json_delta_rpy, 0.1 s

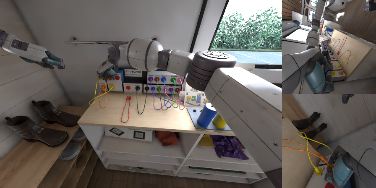R 905 238 135, 39 -3 -92, 5 100 -1, 0, tips 25 44 133, 27 73 135, 8 56 78. L 745 437 282, 65 -5 -76, 8 100 0, 13, tips 24 -35 133, 26 -82 135, 9 -54 93. Base. Head 0 35. Camera 262 0 455, 81 0 -58, 0 -100 0

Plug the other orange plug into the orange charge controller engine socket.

{"right": {"position": {"x": 1.7, "y": 0.1, "z": -0.4}}}
